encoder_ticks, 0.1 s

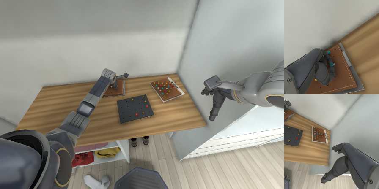R joints 58 94 -56 127 80 -100 64, 390 -181 297, 0 0 -100, 100 2 0, 96, tips 15 -12 123, 21 106 124, 4 106 125, -13 107 122, -28 104 102. L joints 33 50 -48 59 15 -65 35, 662 336 21, 0 0 -100, -90 -43 0, 1, tips 17 -34 106, 20 -57 108, 7 -44 67, -10 -40 60, -21 -40 54. Torso joints 561. Base. Camera 111 15 620, 65 13 -75, 19 -98 0
2706,3119,1416,3497,2954,905,2780,96,15,-12,123,21,106,124,4,106,125,-13,107,122,-28,104,102,2428,2622,1502,2718,2214,1306,2448,1,17,-34,106,20,-57,108,7,-44,67,-10,-40,60,-21,-40,54,561,0,0,2048

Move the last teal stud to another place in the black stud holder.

2706,3120,1417,3498,2955,905,2781,96,15,-12,123,21,106,124,4,106,125,-13,107,122,-28,104,102,2438,2625,1510,2760,2203,1258,2465,0,19,-43,102,20,-49,103,7,-44,65,-10,-40,58,-21,-40,53,561,0,0,2048
